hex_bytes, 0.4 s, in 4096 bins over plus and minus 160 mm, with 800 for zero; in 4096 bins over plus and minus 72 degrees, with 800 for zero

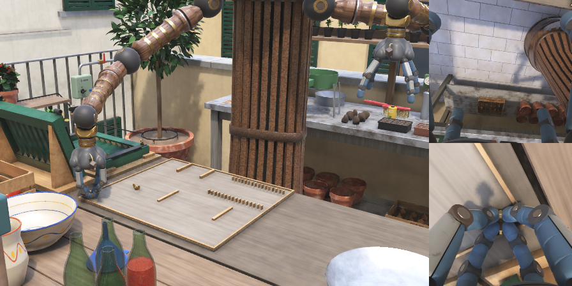R -438 700 1572, 0 100 0, -92 0 39, 10, tips 0 -15 179, 16 0 179, 1 15 179, -14 0 179. L 593 324 1583, 0 100 0, -95 0 -31, 195, tips 0 110 179, 110 0 179, 0 -110 179, -110 0 179. Base. Camera 728, 0 31 95, 100 -1 0

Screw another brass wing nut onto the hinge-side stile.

7017C95D6800800800FFF8007EC81581E8008187F681C8197E27FF817805801802800800800000800800800800800800800800800800800800800800800
